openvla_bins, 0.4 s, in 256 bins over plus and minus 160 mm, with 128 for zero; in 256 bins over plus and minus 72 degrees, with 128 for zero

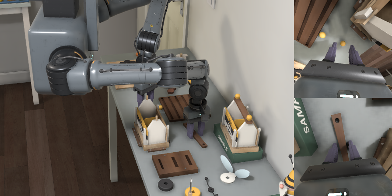R 191 140 1940, -2 84 54, -92 20 -34, 36. L -6 25 2045, -2 84 53, -72 36 -59, 40. Base. Camera 1165, 2 -85 -53

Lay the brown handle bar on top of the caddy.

128 128 128 128 128 128 1 128 128 128 128 128 128 109 128 128 128
